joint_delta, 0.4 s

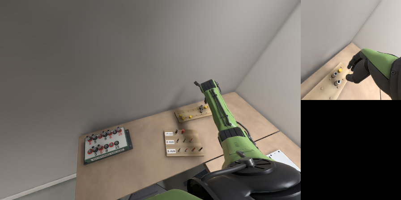R joints 23 39 72 -83 67, 512 -561 140, 1 -3 -100, 19 -98 3, 18, tips 15 30 125, 23 63 125, 6 63 125, -10 40 66. Torso joints 823. Base. Head -17 49. Camera 124 -23 755, 63 -20 -75, -30 -96 0

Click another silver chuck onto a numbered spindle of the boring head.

R503496486524484499t500500500i500500500m500500500r500500499 B500500500 E501500
